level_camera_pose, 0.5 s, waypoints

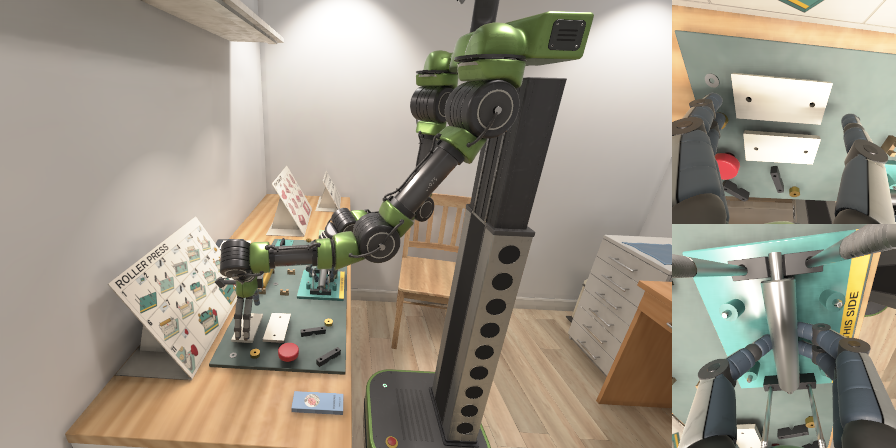R -29 620 1019, -1 100 -1, 100 1 -4, 20, tips 0 -18 144, 12 19 146, -12 19 146. L -225 597 765, -1 100 0, 4 0 100, 126, tips 0 75 146, 12 -74 146, -12 -74 146. Base. Camera 1510, 1 37 93, 100 -3 0
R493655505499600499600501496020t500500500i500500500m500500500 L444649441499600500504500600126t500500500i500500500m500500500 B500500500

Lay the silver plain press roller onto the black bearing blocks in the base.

R493655505499600499600501496008 L445653440i500499500
